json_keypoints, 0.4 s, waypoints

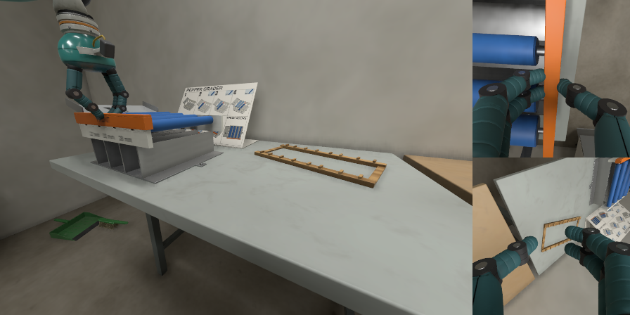R 357 -236 1083, 22 64 -74, 0 76 66, 31, tips 0 -25 145, 12 24 146, -12 23 147. L 314 522 909, 6 -1 -100, -99 -10 -6, 10, tips 0 14 145, 12 -13 147, -12 -13 146. Base. Head 34 17. Camera 168 53 919, 79 54 -30, 56 -83 0
{"right": {"points": [331.0, -313.2, 1171.1, 356.8, -255.7, 1065.8, 357.0, -217.1, 1099.3], "thumb": [0.0, -24.6, 145.4], "index": [11.5, 23.8, 146.3], "middle": [-11.5, 23.4, 147.0]}, "left": {"points": [307.4, 523.4, 1029.0, 299.3, 520.2, 908.4, 329.3, 523.3, 910.0], "thumb": [0.0, 14.3, 144.7], "index": [11.5, -13.1, 146.6], "middle": [-11.5, -12.8, 146.1]}, "base": [0.0, 0.0, 0.000], "head": [0.598, 0.304]}

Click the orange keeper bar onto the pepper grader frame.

{"right": {"points": [331.1, -312.9, 1171.3, 356.9, -255.5, 1065.9, 357.1, -216.8, 1099.5], "thumb": [0.0, -24.0, 145.0], "index": [11.5, 23.4, 146.2], "middle": [-11.5, 22.7, 146.7]}, "left": {"points": [307.2, 523.4, 1021.0, 304.4, 520.7, 900.6, 324.3, 522.8, 901.8], "thumb": [0.0, -21.6, 121.8], "index": [11.5, 17.7, 129.9], "middle": [-11.5, 16.1, 129.3]}, "base": [0.2, -0.3, -0.001], "head": [0.597, 0.305]}
